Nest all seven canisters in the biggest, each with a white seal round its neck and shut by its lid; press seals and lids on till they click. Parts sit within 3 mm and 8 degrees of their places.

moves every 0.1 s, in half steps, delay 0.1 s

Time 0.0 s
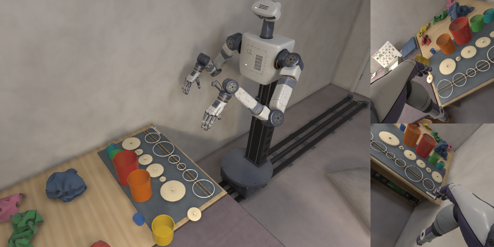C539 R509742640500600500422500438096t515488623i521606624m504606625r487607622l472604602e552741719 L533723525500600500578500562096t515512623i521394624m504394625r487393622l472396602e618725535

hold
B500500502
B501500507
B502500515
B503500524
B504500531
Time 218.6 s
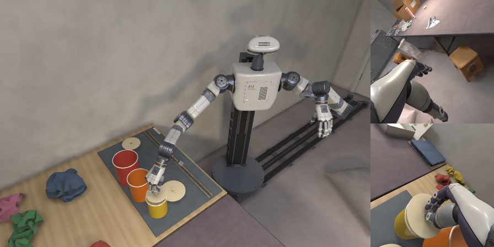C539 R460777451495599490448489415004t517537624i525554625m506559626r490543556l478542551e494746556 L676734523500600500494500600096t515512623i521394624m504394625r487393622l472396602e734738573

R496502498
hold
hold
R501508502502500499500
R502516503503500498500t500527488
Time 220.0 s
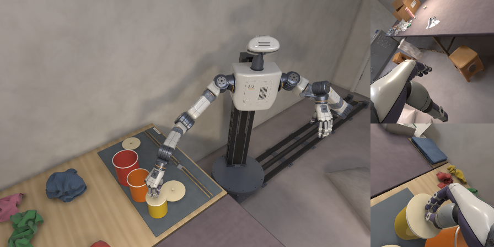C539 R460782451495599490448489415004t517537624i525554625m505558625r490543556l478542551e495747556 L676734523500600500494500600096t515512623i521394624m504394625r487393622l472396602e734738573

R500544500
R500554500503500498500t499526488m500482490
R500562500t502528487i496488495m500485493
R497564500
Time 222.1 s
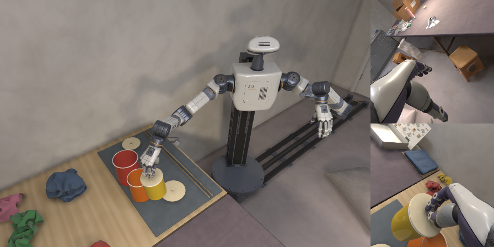C539 R457743455496599491448490415001t515542623i524552624m503562627r490543556l478542551e492732551 L676734523500600500494500600096t515512623i521394624m504394625r487393622l472396602e734738573

R419486580m502480491
R423498578
R430504570
R445508557
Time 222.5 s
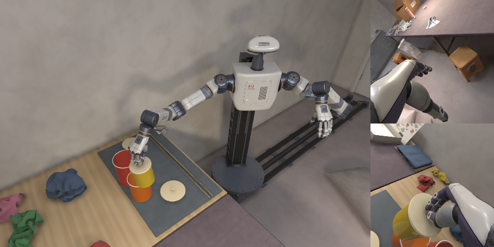C539 R439741472496599491448490415000t516542623i523552624m502561627r490543556l478542551e481731566 L676734523500600500495500600096t515512623i521394624m504394625r487393622l472396602e734738573

R461510542
R479508525t502521490i497490496m503481490
hold
R498498501
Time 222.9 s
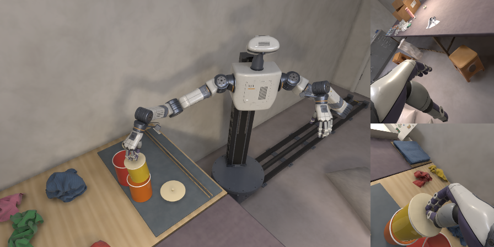C539 R434743478496599491448490415000t516542623i523552624m502561627r490543556l478542551e478732571 L676734523500600500494500600096t515512623i521394624m504394625r487393622l472396602e734738573

hold
hold
R501498502
hold
Rt501521490i498491496
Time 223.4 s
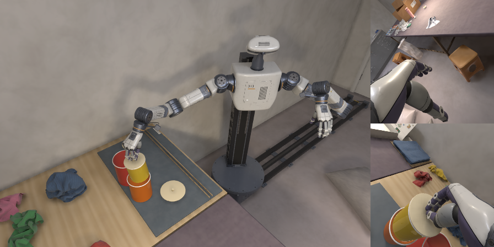C539 R434743478496600491448490415000t516542623i523552624m502561627r490543556l478542551e478732571 L676734523500600500494500600096t515512623i521394624m504394625r487393622l472396602e734738573

hold
R501498502
R504502502499502506500
R506512505495502511500
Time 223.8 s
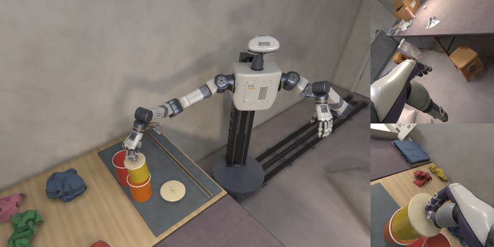C539 R434743478495599491448489415000t516542623i524552624m503561627r490543556l478542551e478732572 L676734523500600500494500600096t515512623i521394624m504394625r487393622l472396602e734738573

R510528507495500513500
R510544507495500513500
R506562505496500508500t500521490m502480489
R501576502
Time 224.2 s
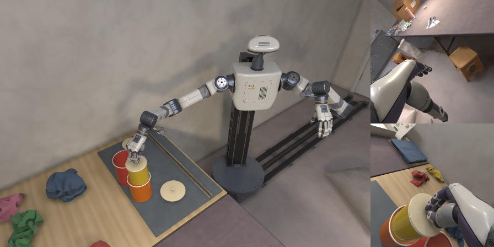C539 R435752479486598487449482416000t516542623i524552624m502561627r490543556l478542551e476737580 L676734523500600500494500600096t515512623i521394624m504394625r487393622l472396602e734738573

R500584500
R500584500t501521490i498492496m506485493
R501582502
R501574502e505524511
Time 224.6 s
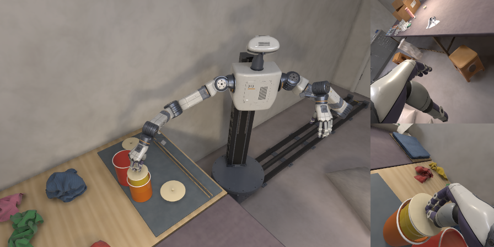C539 R435769479487598487449482416000t517545622i524550623m505564628r490543556l478542551e478744583 L676734523500600500494500600096t515512623i521394624m504394625r487393622l472396602e734738573

R501560502m500479490e503516508
R501544502t503520490i498496498
R500528500t505520490i498495498m499476489
R500518500t505521490
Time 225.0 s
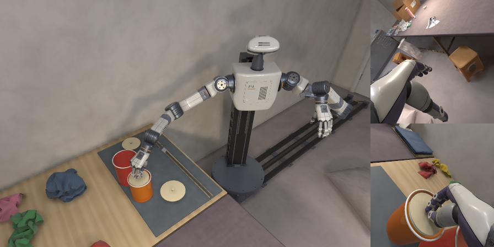C539 R435779479487598487449482416000t515544622i523549623m503564628r490543556l478542551e478746584 L676734523500600500494500600096t515512623i521394624m504394625r487393622l472396602e734738573

R500508500
hold
hold
hold
Rt503514494i498495498m502485494
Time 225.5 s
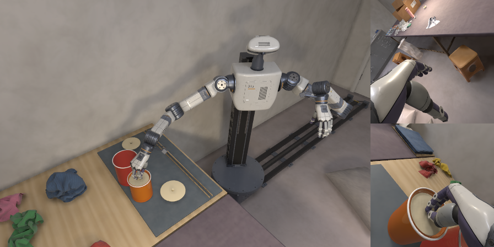C539 R435781479486598487449482416000t515544622i523549623m503563628r490543556l478542551e479748584 L676734523500600500494500600096t515512623i521394624m504394625r487393622l472396602e734738573

Rt501503499i500499500m501497499
Rt500499500i500502500m500501500
R500500500t500497500i500504500m499503500
Rt501492500i501509500m500505499r500499501l500500501
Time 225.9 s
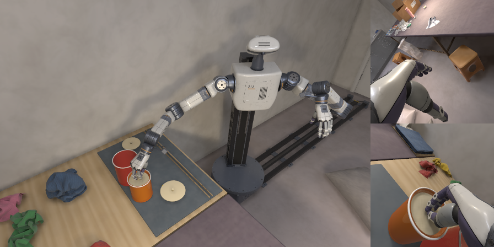C539 R435781479486598487449482416001t513542622i523550623m502567629r490543556l478542551e479748584 L676734523500600500494500600096t515512623i521394624m504394625r487393622l472396602e734738573

Rt501486501i502518501m501507497r500498504l501498503
Rt501487502i502520502m504505496l501497504
Ri500519502m504501496r500499506l500499504
Rt501496501i499514502m504496497l500500503
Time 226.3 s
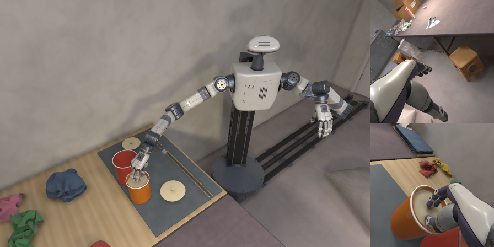C539 R435781479486598487449482416029t515528624i525570624m505576625r490541560l478540555e479747584 L676734523500600500494500600096t515512623i521394624m504394625r487393622l472396602e734738573

Rt500498500i498508501m503495498r500500504l500500503
Rm502499499r500499504l501499503
Rt501512497i499495499m500497499r500499502
R502498499t502523493i500488498m499492498r500500498l501500498
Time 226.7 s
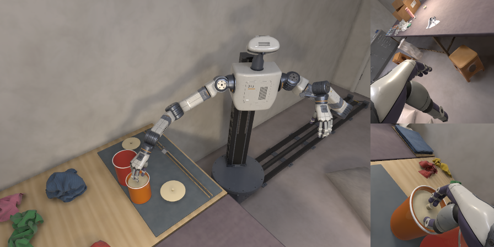C539 R435781479486598487449482416031t515529624i523576625m507574624r490540566l479539559e479747584 L676734523500600500494500600096t515512623i521394624m504394625r487393622l472396602e734738573

R500480500t503528490i499485497m498488497r500500497
R501458509t502517493m499492498r500500497
R500436534499502498500t498478506i501504502m500504503r500500499
R501436560498504497500i502504503m500504504r500500502l500500502e471474563
